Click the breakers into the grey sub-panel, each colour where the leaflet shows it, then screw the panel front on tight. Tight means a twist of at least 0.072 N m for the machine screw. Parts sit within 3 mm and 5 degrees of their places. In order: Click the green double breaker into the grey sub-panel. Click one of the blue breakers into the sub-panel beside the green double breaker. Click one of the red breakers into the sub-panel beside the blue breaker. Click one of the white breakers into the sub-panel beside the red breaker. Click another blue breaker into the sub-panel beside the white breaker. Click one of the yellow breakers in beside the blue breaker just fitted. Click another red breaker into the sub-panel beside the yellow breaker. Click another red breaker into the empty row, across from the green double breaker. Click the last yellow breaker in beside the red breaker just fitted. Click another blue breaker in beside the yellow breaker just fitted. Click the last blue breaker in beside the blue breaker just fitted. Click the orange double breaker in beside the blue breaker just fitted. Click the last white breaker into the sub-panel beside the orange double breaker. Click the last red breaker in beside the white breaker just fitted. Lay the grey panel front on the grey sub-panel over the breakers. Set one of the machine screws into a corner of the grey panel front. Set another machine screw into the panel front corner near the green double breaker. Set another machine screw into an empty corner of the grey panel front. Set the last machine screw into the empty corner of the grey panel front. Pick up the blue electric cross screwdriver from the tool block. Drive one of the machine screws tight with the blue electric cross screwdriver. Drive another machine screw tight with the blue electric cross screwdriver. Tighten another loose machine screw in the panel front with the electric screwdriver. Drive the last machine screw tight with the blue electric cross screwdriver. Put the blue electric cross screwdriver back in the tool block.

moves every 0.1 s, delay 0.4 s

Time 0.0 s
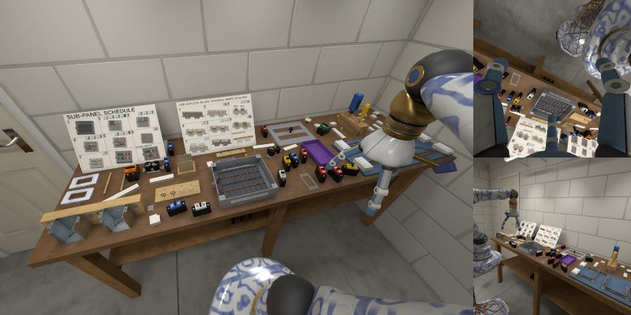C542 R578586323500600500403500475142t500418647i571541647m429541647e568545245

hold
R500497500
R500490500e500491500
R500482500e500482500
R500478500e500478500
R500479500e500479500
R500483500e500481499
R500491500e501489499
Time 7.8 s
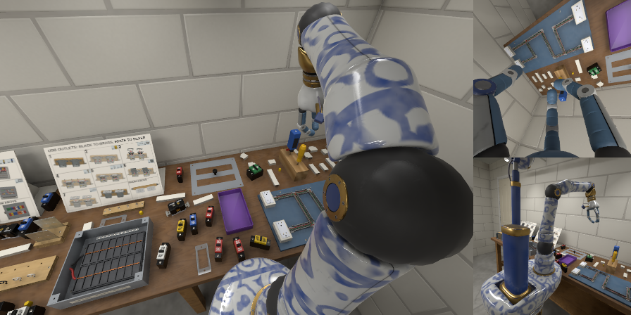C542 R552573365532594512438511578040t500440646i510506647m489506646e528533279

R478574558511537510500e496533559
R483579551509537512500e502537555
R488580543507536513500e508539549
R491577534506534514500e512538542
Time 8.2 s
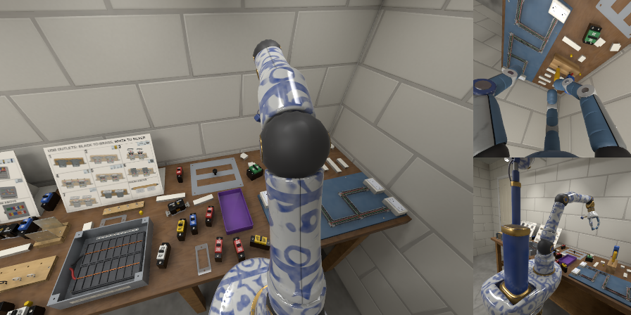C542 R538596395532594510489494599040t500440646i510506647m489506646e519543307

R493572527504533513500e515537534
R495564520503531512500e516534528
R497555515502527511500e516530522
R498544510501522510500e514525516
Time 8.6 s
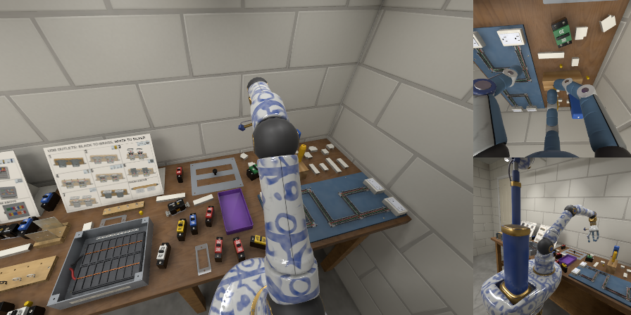C542 R531630414519598504543488589040t500440646i510506647m489506646e521561330

R499533507500517507500e511520511
R499522504500512505500
R500512502501507503500
hold
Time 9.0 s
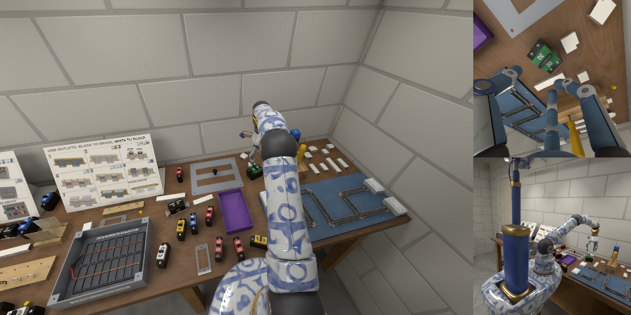C542 R529655421504600500577497564040t500440646i510506647m489506646e527575341

hold
hold
hold
R501507499500499500500
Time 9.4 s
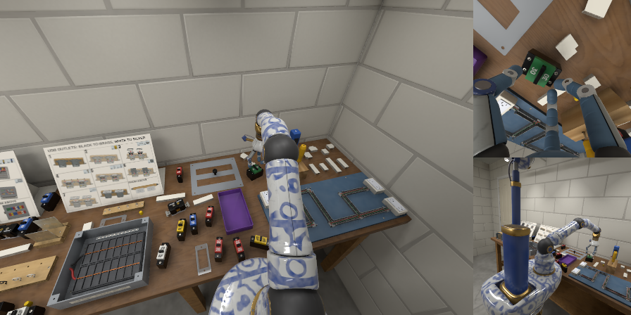C542 R529662422500600500584500554040t500440646i510506647m489506646e529579343

R502514498
R501517499500499500500
R500515499
R500512500
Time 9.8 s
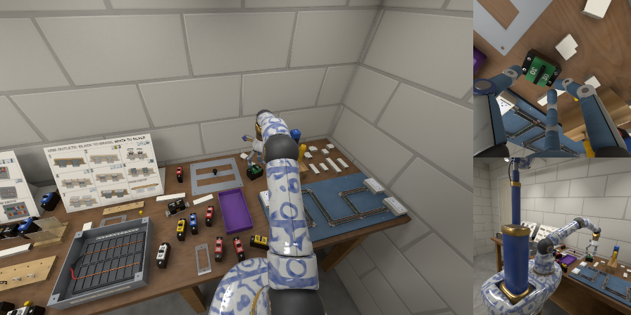C542 R529663422500600500584500554040t500440646i510506647m489506646e529579343

R500509500
R500505500
hold
Ri501500501m501500501
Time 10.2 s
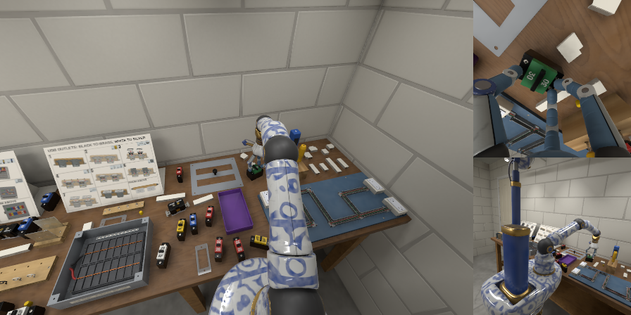C542 R529669421500600500583500555040t500440646i510506647m489506646e529581344

Rm501499501
Rt500515500i494496498m508495498
Rt500525501i488493495m512493496
Rt500524501i486492493m513492494
Rt500524499i490494495m513492492
Rt500526497i489492492m508493493
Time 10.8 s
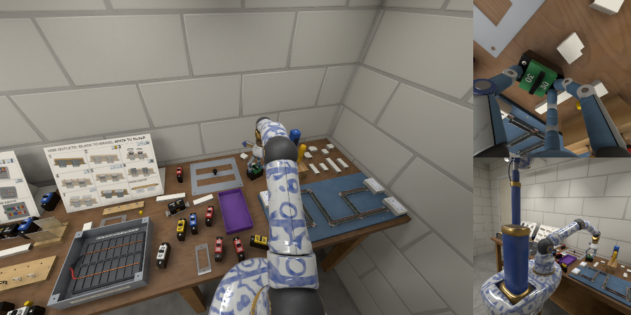C542 R529670422500600500584500555039t500440646i510506647m490506647e529581344

Ri488490491m508492493
Ri488488490m507490493
hold
hold
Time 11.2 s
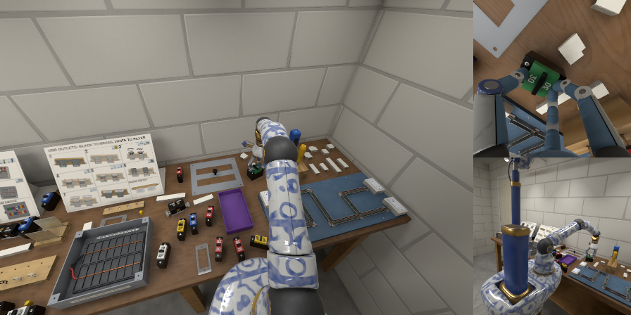C542 R529670421499600500583501555028t500451648i507506647m495505647e530582344

hold
R501491500
R499479498
R492463494501498499500
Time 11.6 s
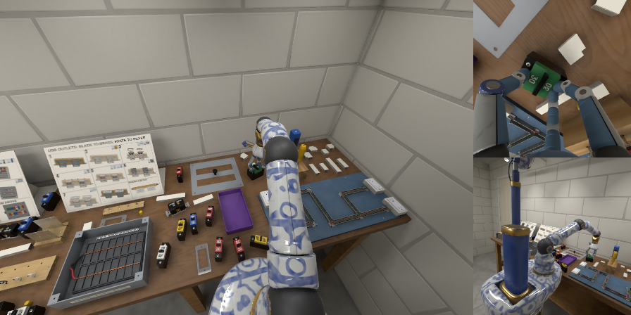C542 R529670421498600499583502555028t500452649i505506646m494506646e530582344

R484454488500496499500
R475458480500493500500
R467467473500490500500
R461477468499487500500
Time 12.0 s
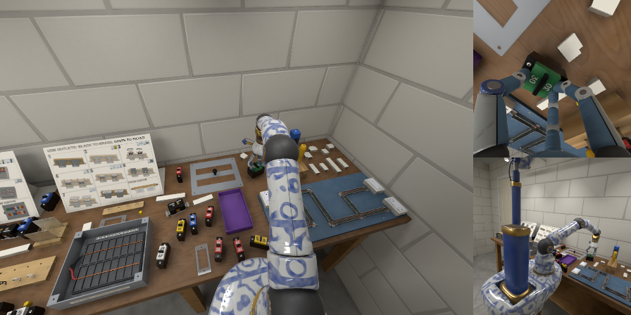C542 R528662420499600500583500556028t500453649i505507646m493507647e529576341

R458486466499486500500
R457494465499485500500
R457498463499484500500
R457500463499483500500
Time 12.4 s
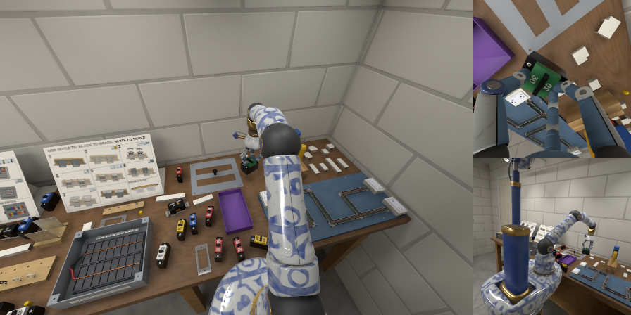C542 R515647410500600501574500567028t500453649i505507646m493507647e523562331

R458501464499483500500
R456502464499482500500
R455503464499482500500e491492487
R455502464499482500500
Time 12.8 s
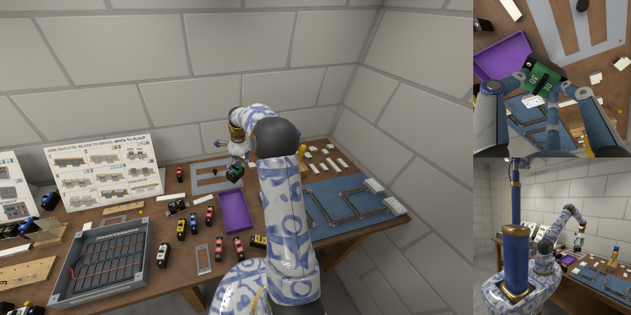C542 R496646394500600501556499583028t500453649i505507646m493507647e517553321

R456501465499482500500
R456500465499482501500
R456501465499482501500
R455501465499483500500
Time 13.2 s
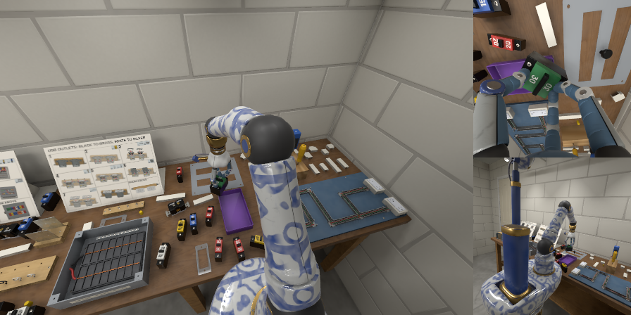C542 R477648379501600501532499595028t500453649i505507646m493507647e513549314

R454501464499484500500
R455500464499484500500
R456500465499485501500
R457500466499487501500
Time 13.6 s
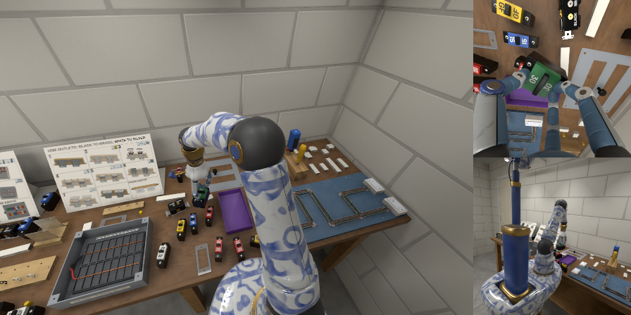C542 R458649363501600500506500600028t500453649i505507646m493507647e506547310

R460500469500489500500
R468499475500491500500
R478500481499494501500
R489500490
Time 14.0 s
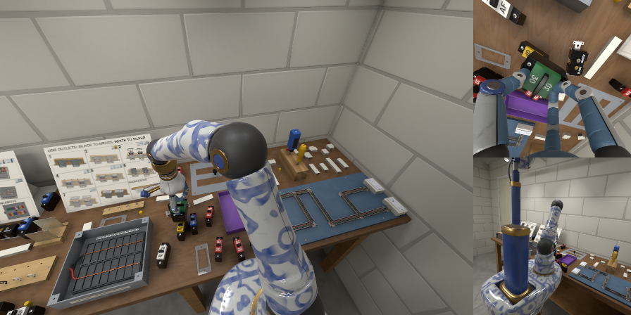C542 R439649348501600500484501599028t500453649i505507646m493507647e499549307

R497499497
R500499500500500500500
hold
hold
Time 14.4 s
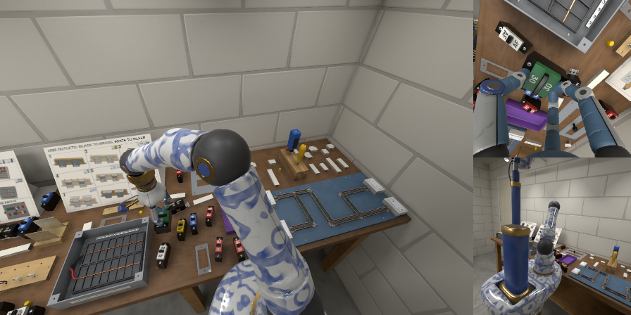C542 R429649340501600499475501597028t500453649i505507646m493507647e494551306

B500503500
B500510500
B500517500
B500524500
B500530500
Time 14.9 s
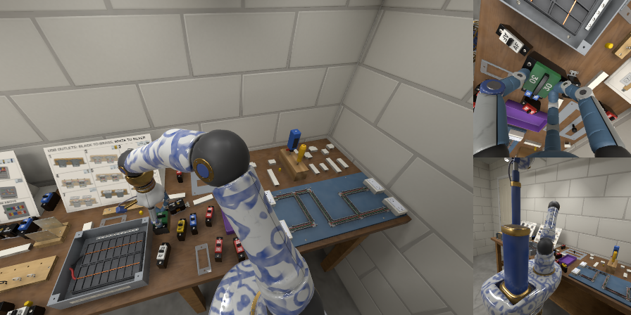C542 R429649340501600500475501597028t500453649i505507646m493507647e493551306

B500535500
B500540501
B500544501
B500546500
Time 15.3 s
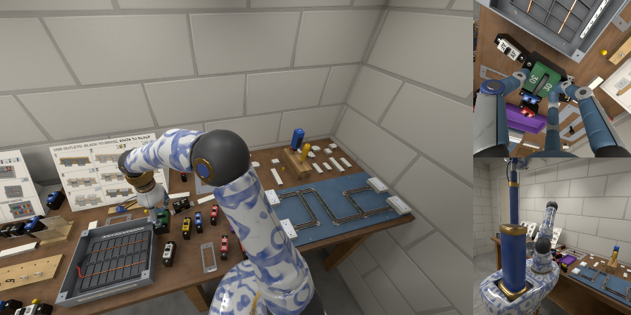C542 R429649340500600499475501597028t500453649i505507646m493507647e491551305

B499548500
B499548500
B500547501
B500546501
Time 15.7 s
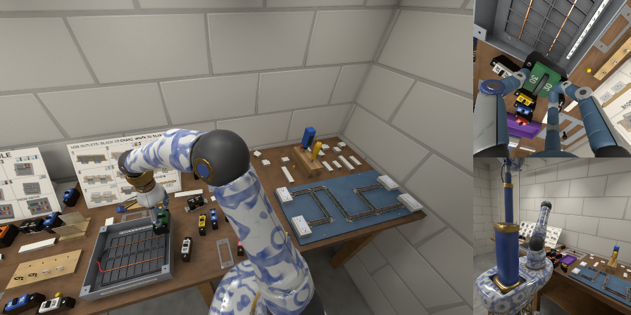C542 R429649340501600500475501597028t500453649i505507646m493507647e491551305

B500543500
B500539500
B500534500
B500528500
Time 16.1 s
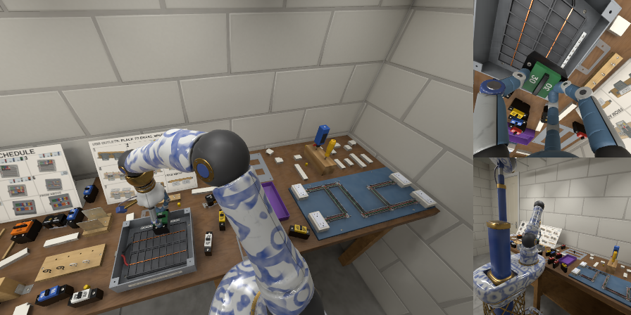C542 R429649340501600500475501597028t500453649i505507646m493507647e491551305

B500522500
B500515500
B500508500
hold
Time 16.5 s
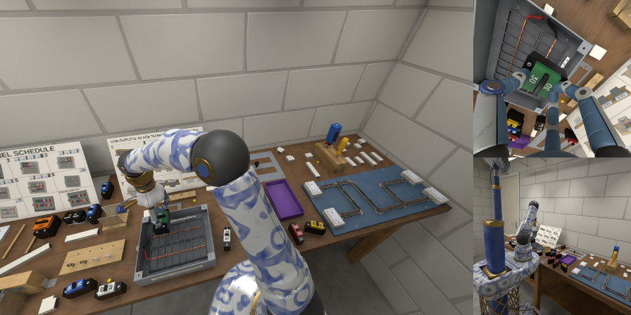C542 R429649340501600500475501597028t500453649i505507646m493507647e492551306

hold
hold
hold
R499507497499499500500
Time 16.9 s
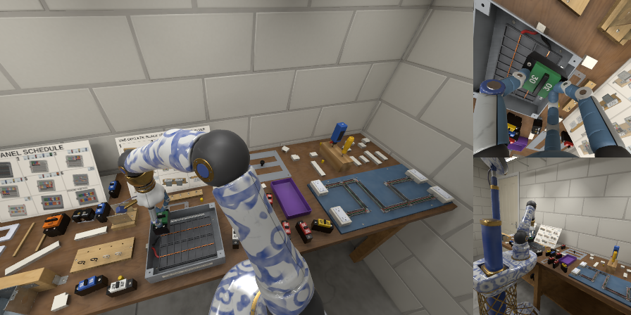C542 R429649340501600500475501597028t500453649i505507646m493507647e494551306

R498516495499497500500
R498524496499496500500
R499526498499497500500
R500523500
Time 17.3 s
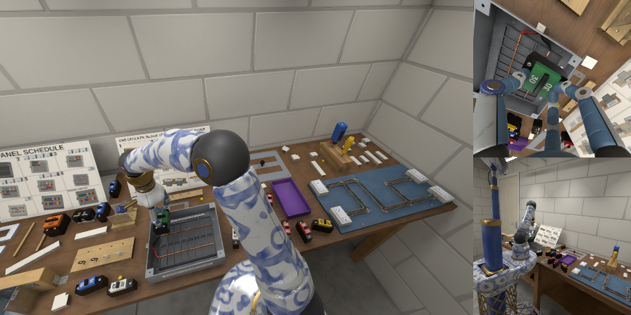C542 R429650340500600499475501597028t500453649i505507646m493507647e493551306

R500517500
R500511500
R500508500
R501508500
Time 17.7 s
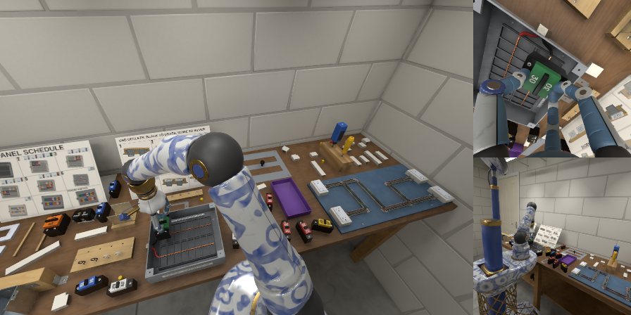C542 R428660338501600498471502596028t500453649i505507646m493507647e490555309

R501508500
hold
hold
R500500503
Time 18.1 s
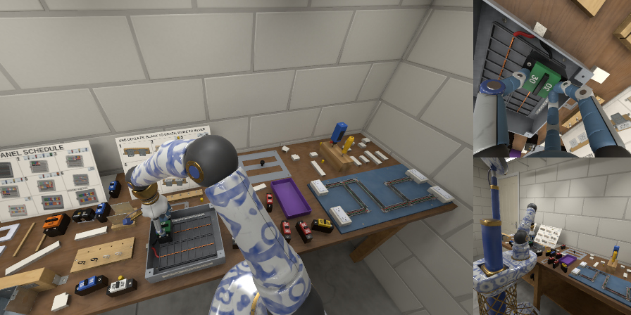C542 R428665338501600498471502596028t500453649i505507646m493507647e488557311

R499497505
hold
R500497504
hold
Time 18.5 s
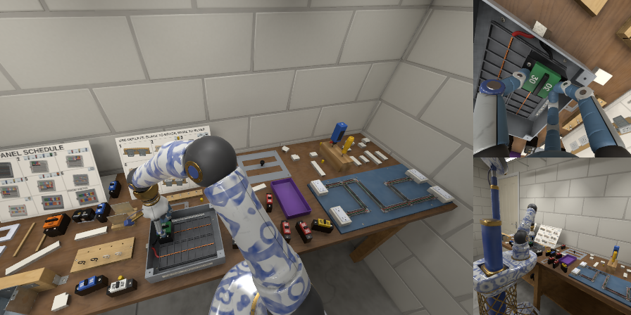C542 R428666339501600497471503596028t500453649i505507646m493507646e488557311

hold
Rt500478498i506503500m497502500
Rt500470495i508505500m495503500
Rt500471494m496503500
Rt500485496i503502501m498501501
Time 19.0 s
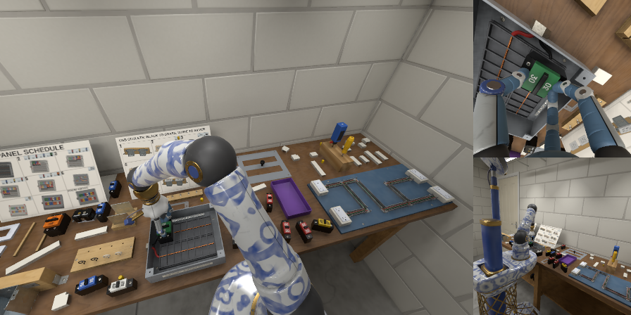C542 R428666339501600497471503596027t500451649i505506646m493506646e488557311

Rt500507501i499498501
Rt500515503i498496501m501498501
R500500500t500515502m501499500
Rt500509501m501499500
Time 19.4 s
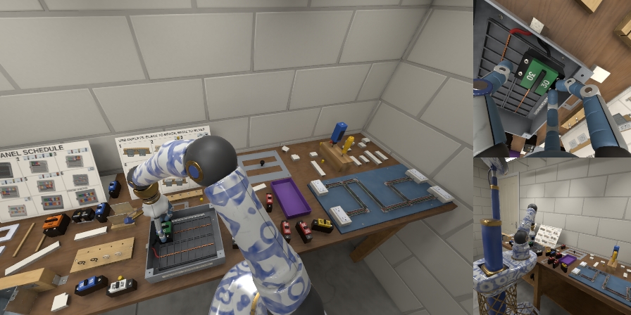C542 R428665340501600498471502596055t500422644i512510646m489508646e488557311

Rt500505500
hold
hold
R495492495500497500500
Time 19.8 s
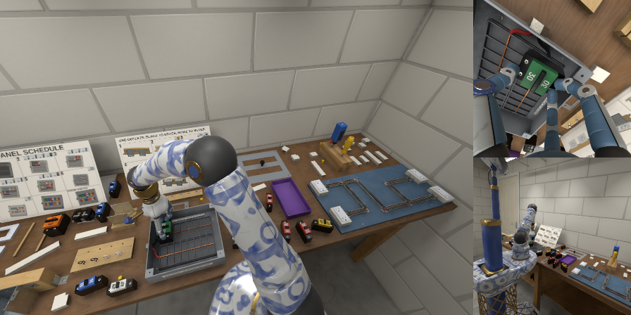C542 R428666340501600498471502596042t500438647i510506647m490506647e488557311

R489485489500493500500
R482485482500488500500
R477490478500483500500
R476495477500481500500
R478497477500481501500
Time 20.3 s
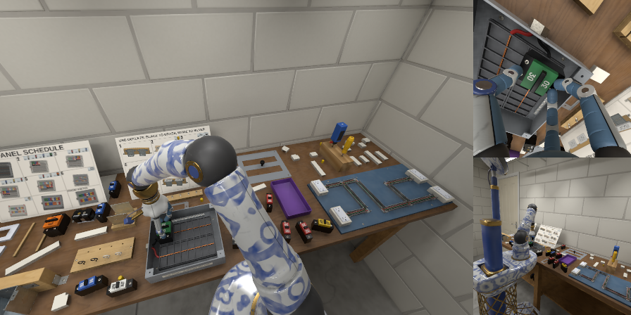C542 R426663338501600498468502595039t500440647i510506647m490506647e488556310

R480498479500480501500
R480498479500480501500
R480499481500481501500
R481499481500481500500
